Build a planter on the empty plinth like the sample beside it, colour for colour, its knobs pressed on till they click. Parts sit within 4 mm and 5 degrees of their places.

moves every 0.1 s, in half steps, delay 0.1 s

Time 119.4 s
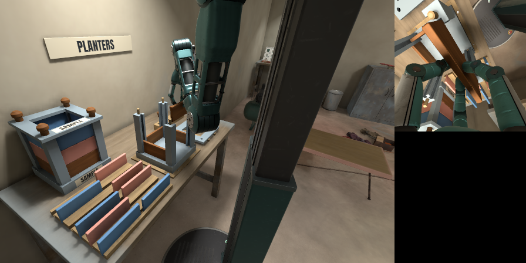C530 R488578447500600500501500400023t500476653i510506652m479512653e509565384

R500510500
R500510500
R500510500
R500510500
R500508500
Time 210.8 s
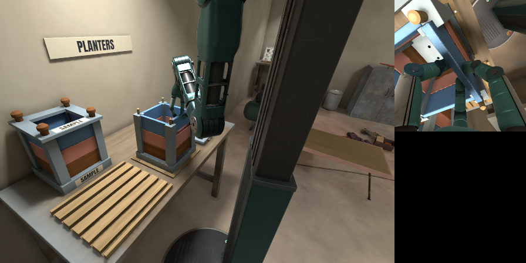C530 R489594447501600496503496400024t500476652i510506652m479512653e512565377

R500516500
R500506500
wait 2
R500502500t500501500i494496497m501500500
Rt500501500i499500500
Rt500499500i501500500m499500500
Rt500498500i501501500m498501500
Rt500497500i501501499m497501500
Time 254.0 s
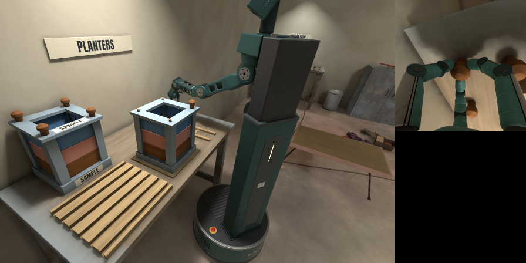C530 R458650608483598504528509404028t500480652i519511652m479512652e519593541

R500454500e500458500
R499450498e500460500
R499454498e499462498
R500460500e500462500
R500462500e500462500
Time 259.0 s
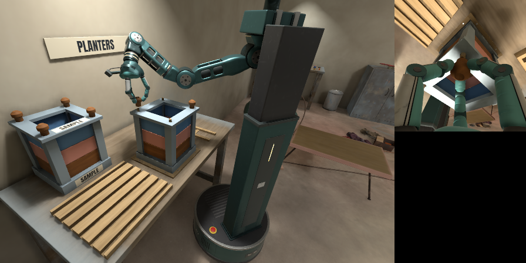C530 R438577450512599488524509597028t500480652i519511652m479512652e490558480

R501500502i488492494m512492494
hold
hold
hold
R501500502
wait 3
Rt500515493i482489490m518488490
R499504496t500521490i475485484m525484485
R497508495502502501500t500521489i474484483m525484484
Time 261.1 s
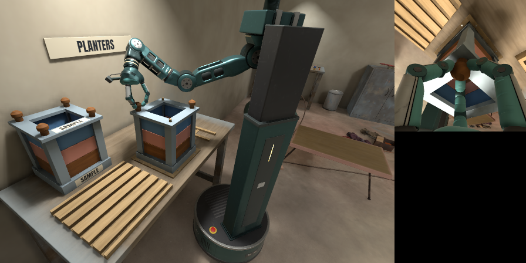C530 R438583449512599490524507597027t500480652i518510651m479512651e491562479

R502516499t500528483i466479474m535479474
R502520499m535479474
R502522499m535479474
Rm535479475
R500522500
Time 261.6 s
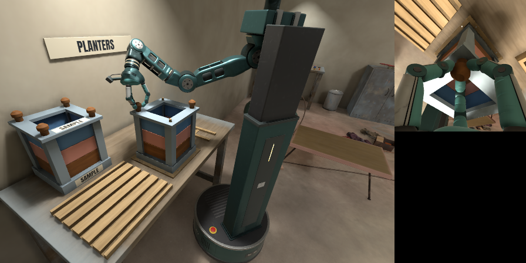C530 R438584449510599489524508597026t500481651i518510651m479512651e492562479

hold
hold
R500506500t500518491i477487487m523487488
R500494500t500503499i496497499m504497499
R500492500t500499500i501500500m499500500
R501486502t500499500
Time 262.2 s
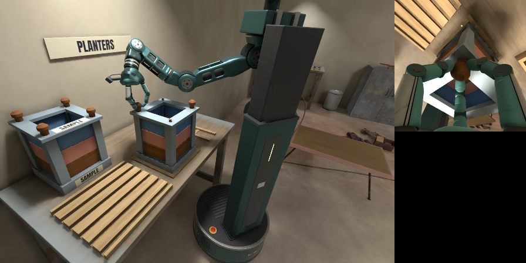C530 R438583449511599490524507597028t500480652i518511652m478512652e491562479

R501470502t500499499i501501499m499500499
R502458506500502500500t500498499i501501499m499501499
R497458530501512502500t500491500i507504500m493504500
R492464558501524504500t500489501i509505501m492505501
R490494587502534501500t500491501m494503501
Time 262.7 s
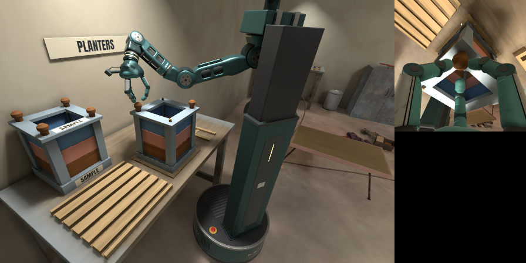C530 R437575452510599490528507596035t500476651i521512651m476514651e490558480

R489524610506542500500t500495501i505503501m498501501
R493544616509544502500
R496552611507544502500
R497556606506542500500t500499500
R497558608508542500500
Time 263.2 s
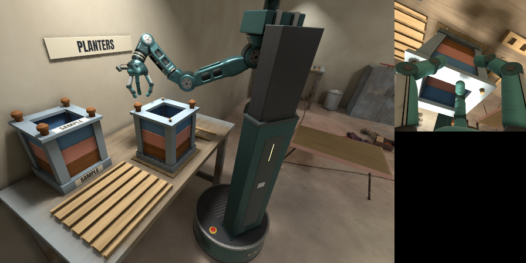C530 R435582480505600491561504579051t500467653i529517653m470517652e493567495

R499560608507542502500
R503560607507542502500
R502560605507542502500
R502560605507542504500
R505562606507542504500
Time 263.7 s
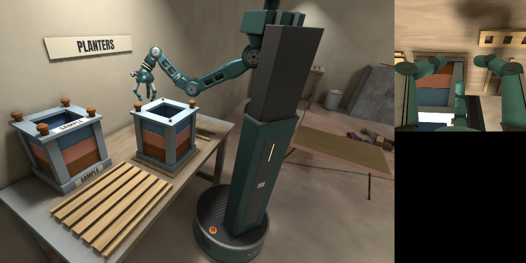C530 R435598510501600496588501548052t500466652i529517653m471517652e502578507

R507562606507542504500
R509562605508542506500
R508560603508542506500
R510562603508542506500
R510562603508542508500
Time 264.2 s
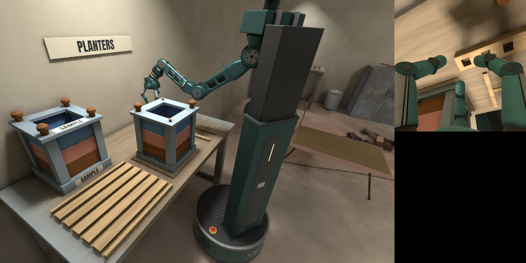C530 R436615539497600502599503510052t500466652i529517653m471517652e511585515

R510564603508542508500
R510564601508542508500
R511562588508536508500
R509558574508530508500
R503548553506522507500
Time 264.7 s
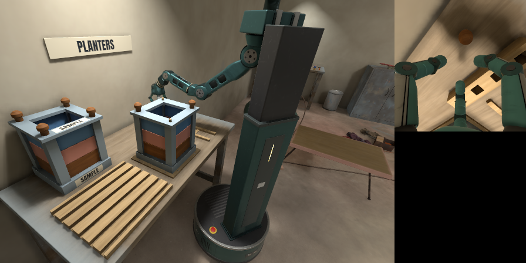C530 R439633567493599511595510472052t500466652i529517653m471517652e516587521

R500536533503514503500
R500520515
R499506504
hold
hold
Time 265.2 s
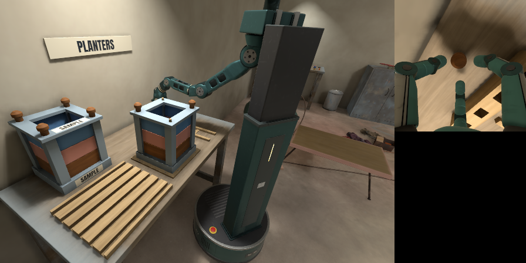C530 R440641576492599514591514461052t500466652i529517653m471517652e516586524

hold
hold
R499500498
hold
R499500498
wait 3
R496518501t500505500i496497500m504498500
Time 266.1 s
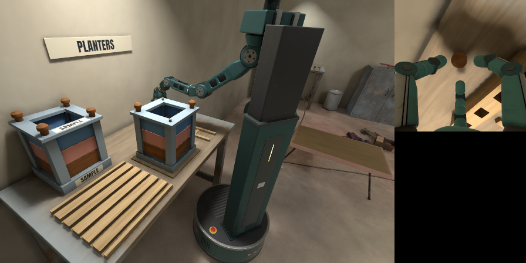C530 R440641575491599515591514461052t500466652i529517653m471517652e516586524

R495536503
R495542505t500505500i495497500m504498500
R495536505t500505500i495497500m504498500
R497524503501500502500t500505500i496497500m504498500
R499510502t500505500i495497500m504498500
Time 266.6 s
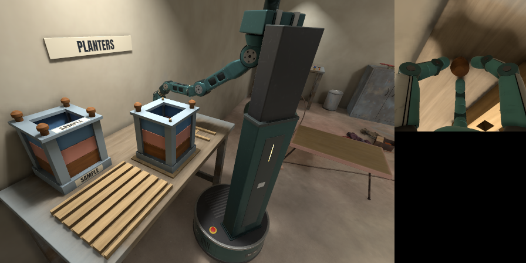C530 R439649576492599514591513461041t500472652i524514653m475515652e514583525

R501502502t500505500i495497500m504498500
Rt500505500i495497500m504498500
Rt500501500i499500500m501499500
Rt500505498i493496497m507496497
Rt500511495i485492492m514492493
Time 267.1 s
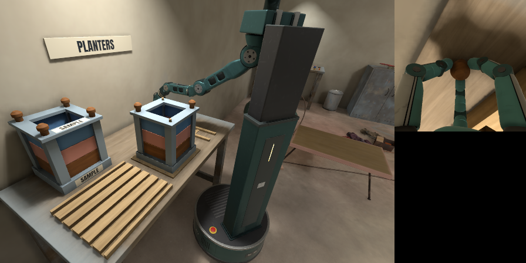C530 R438650576491598515591514461031t500477653i520512653m478513653e514582526

Rt500516493i480488489m519489490
Rt500515493
R500490500e498488501
R500476500e498472501
R500460500e499462498
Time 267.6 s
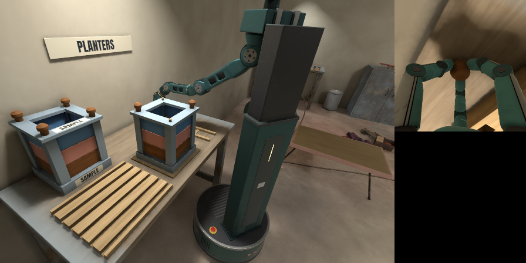C530 R438649576491599515591514461028t500479652i518511652m479512652e514581526

R500450500e501462498
R500448500e501464498
R500456500e501464498
R500462500e499460498
R500462500e500460500
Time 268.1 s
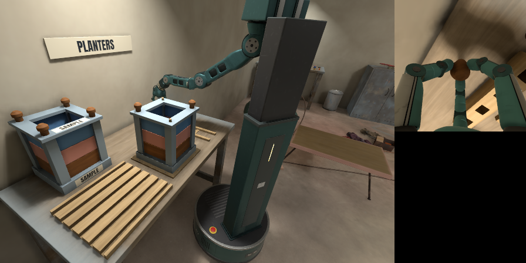C530 R438637576491598515591514461028t500479652i518511652m479512652e514571525

R500466500e498458501
R500480500e496460501
R500492500e498478501
hold
hold
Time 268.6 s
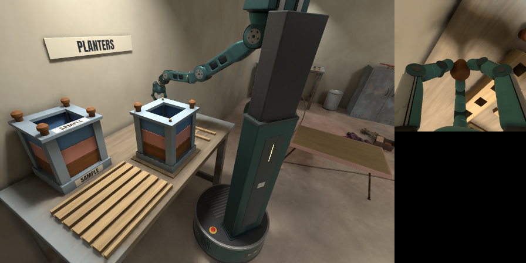C530 R438631576491598515591514461028t500479652i518511652m479512652e513561526

hold
hold
R501482487501498498500
R501464473501496496500
R501452450501494496500
R502446429500490494500
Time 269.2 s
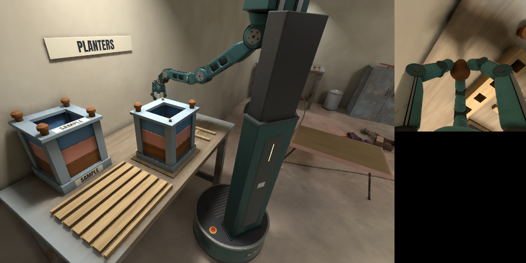C530 R438627574492599515592513463028t500479652i518511652m479512652e515565523

R503440410499486490500
R502438398499484488500
R503440392499484488500
R502442390501482487500
R502442388501480487500
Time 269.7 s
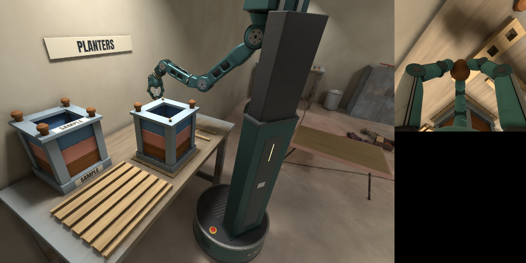C530 R439611549498599515597506475028t500479652i518511652m479512652e516572511

R504442387499480488500
R504444387499480488500
R502444388499478488500
R502444388499478488500
R503446385499478488500i481490490
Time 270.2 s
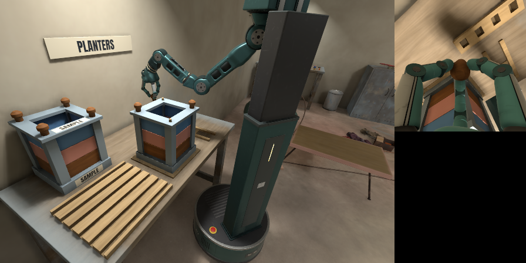C530 R441596519505599516600496494028t500479652i518511652m479512652e512571498

R505448385499476490500
R508450386500476492500
R512450387500476492500
R514452387498476494500
R518458386499474496500t500513494i481491490
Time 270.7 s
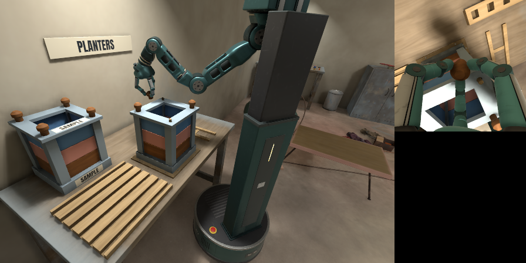C530 R443581487510598518598487516028t500479652i518511652m479512652e505565483

R522462385502474499500
R530466385501472504500
R538472385500470508500i481491490
R549480388499468513500i481491490
R561488393496466516500i481491490
